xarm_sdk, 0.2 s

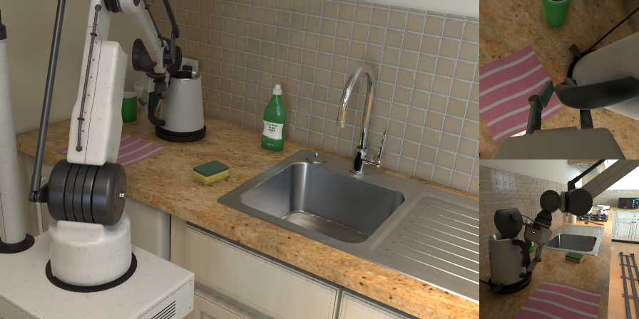R 676 422 1031, 24 36 -90, 95 -29 14, 24. Base. Camera -677 -819 1652, 77 50 -40, 56 -82 6
arm.set_servo_cartesian([676.1, 422.1, 1030.9, 171.4, -24.4, 76.8])
arm.set_gripper_position(164)
base.move(0.0, 0.0, 0.0)

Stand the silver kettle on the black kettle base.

arm.set_servo_cartesian([675.8, 420.8, 1032.8, 168.8, -24.3, 77.9])
arm.set_gripper_position(0)
base.move(0.0, -0.2, 0.0)
